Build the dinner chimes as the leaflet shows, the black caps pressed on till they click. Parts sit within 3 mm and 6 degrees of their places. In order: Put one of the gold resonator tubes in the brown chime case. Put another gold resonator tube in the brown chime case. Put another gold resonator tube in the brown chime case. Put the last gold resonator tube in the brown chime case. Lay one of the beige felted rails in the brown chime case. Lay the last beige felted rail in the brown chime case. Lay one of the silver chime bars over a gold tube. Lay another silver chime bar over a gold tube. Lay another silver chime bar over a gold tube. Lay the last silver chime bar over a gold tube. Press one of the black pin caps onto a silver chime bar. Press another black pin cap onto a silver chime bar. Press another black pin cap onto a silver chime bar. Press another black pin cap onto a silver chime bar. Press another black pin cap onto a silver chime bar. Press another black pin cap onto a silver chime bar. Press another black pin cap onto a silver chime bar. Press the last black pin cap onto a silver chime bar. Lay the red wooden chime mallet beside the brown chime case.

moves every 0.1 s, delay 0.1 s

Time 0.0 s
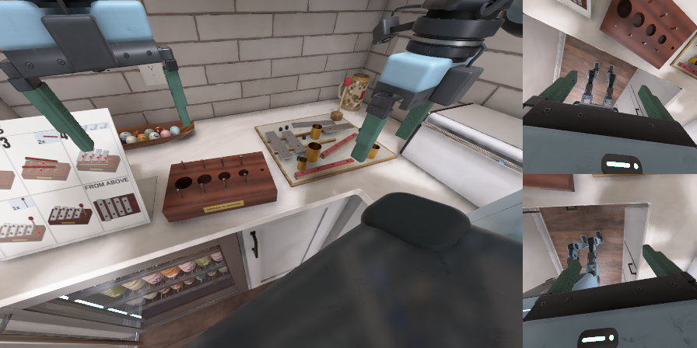C544 R554544313500600500587500549110e626507292 L462534307500600500587500549110e413498250

hold
B501499505
B504496517
B508492533
B513489547
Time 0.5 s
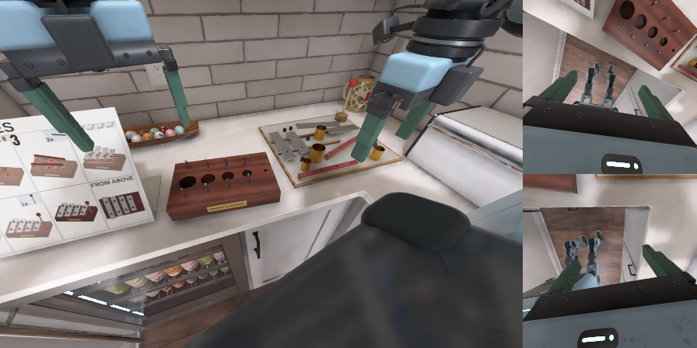C544 R554544313500600500587500549110e626507293 L462534307500600500587500549110e413498250

B516486558
B517485565
B517484568
B517485566
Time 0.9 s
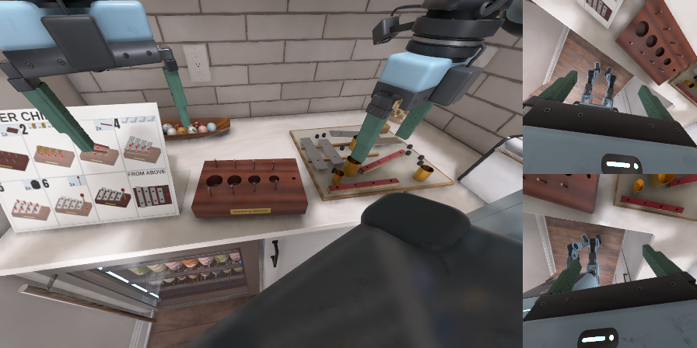C544 R554544313500600500587500549110e626507292 L462534307500600500587500549110e413498250

B515487559
B512489548
B509492534
B505496518
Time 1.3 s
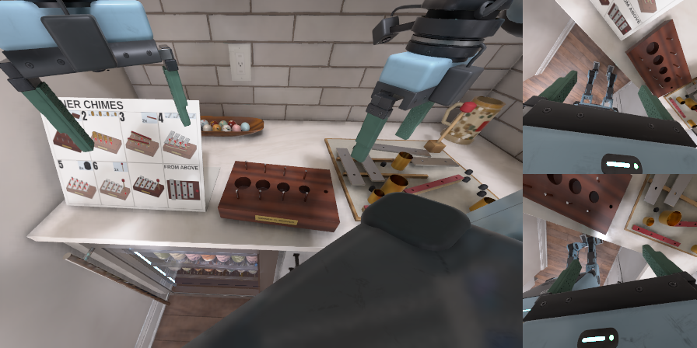C544 R554544313500600500587500549110e626507292 L462534307500600500587500549110e413498249

hold
hold
hold
hold
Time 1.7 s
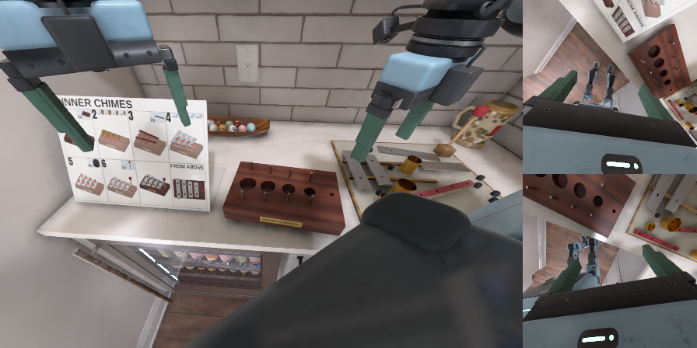C544 R554544313500600500587500549110e626507293 L462534307500600500587500549110e413498250

hold
hold
hold
hold
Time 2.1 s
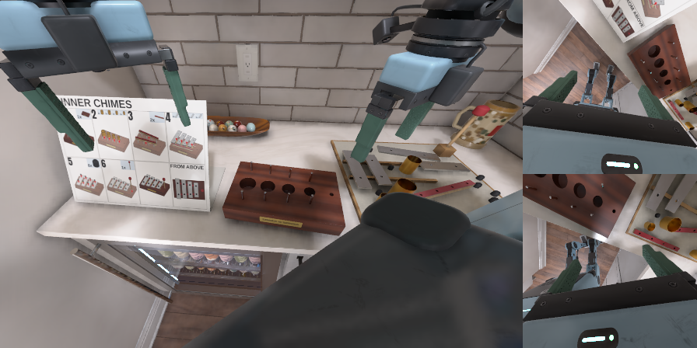C544 R554544313500600500587500549110e626507292 L462534307500600500587500549110e413498250

hold
R501500501500501500500
R502500503500502500500
R504500504501503500500e502500496
R506501505501504500500e503500494
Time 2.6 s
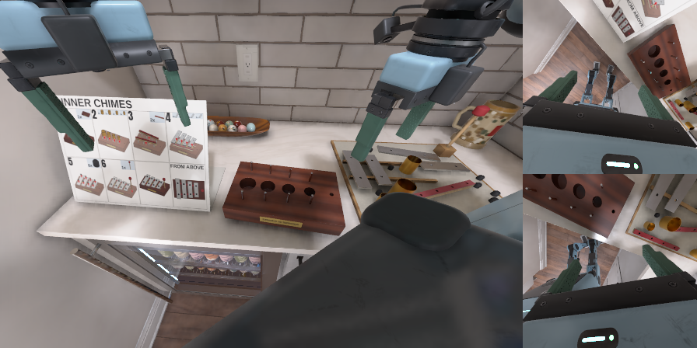C544 R554544314500600500588500547110e626508292 L462534307500600500587500549110e413498250

R508501507502505499500e504501494
R510501509502506499500e505501493
R512501509502507500500e506502492
R514501510502508500500e507503491
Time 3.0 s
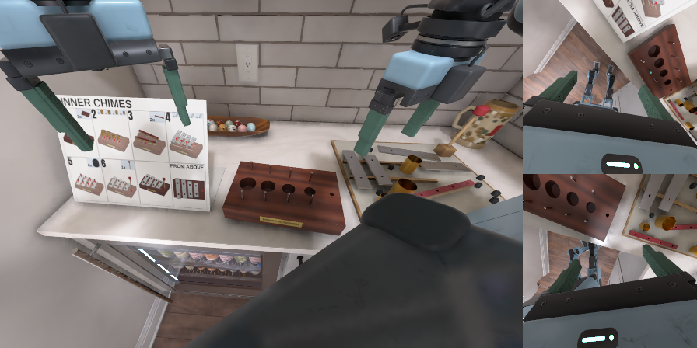C544 R558544317501600502592498540110e629508289 L462534307500600500587500549110e413498250

R516502511502509500500e507504490
R517503512502510500500e507505489
R519503512502510500500e507505489
R521504512502511499500e508506489
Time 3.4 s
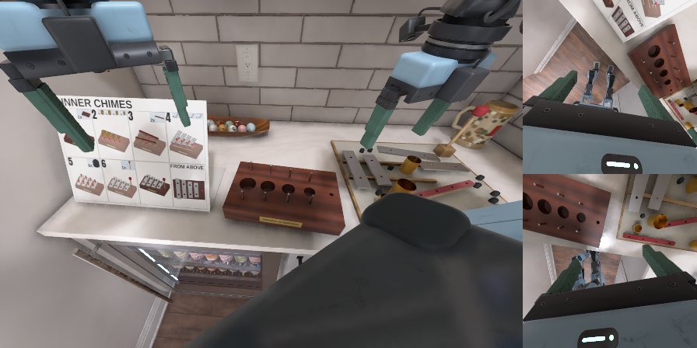C544 R566545322501600505597498526110e632511284 L462534307500600500587500549110e413498250

R523505512502512500500e508508488
R524506511502512500500e509510488
R524507511502512500500
R524509510501512500500
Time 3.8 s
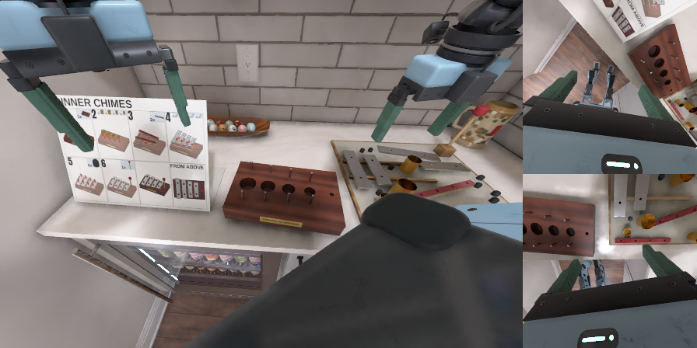C544 R576548327502600508600497508110e636515279 L462534307500600500587500549110e413498250

R525511509500512500500e508513490
R525512508500512501500e509517490
R524513507500511501500e508516490
R524514506500511500500e507516491
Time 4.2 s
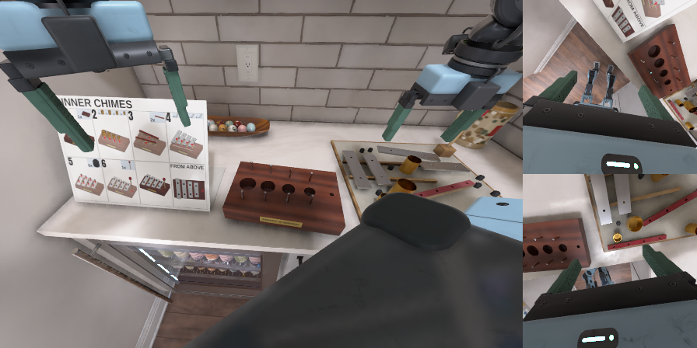C544 R587553330502600507599499489110e639521274 L462534307500600500587500549110e413498250

R522516505499510500500e507517493
R520516505499509501500e506517494
R518516504499509501500e505516494
R516517503499509501500e504516495
